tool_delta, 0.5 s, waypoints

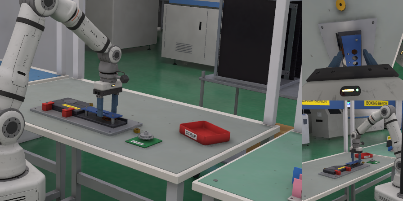R -142 535 1836, -1 100 0, -62 -1 -78, 66. Camera 592, 1 25 97, 100 -5 0

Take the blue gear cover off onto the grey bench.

R500500500501500500450
